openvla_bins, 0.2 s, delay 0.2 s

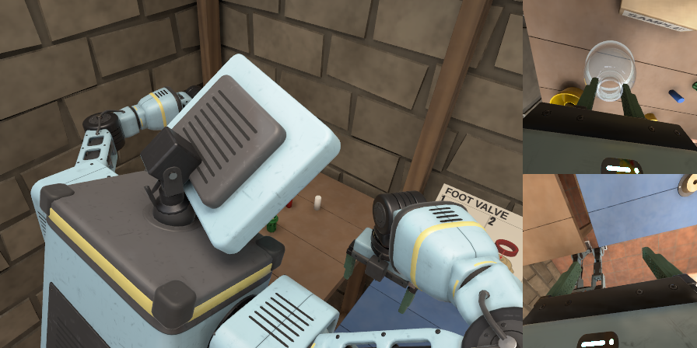R 226 228 788, -2 79 62, 76 41 -50, 110. L -206 -77 1395, -2 78 63, 76 42 -50, 41. Base. Camera 969, 2 -78 -62

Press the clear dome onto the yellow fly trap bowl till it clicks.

128 128 128 128 128 128 255 106 118 112 128 128 128 73 128 128 128
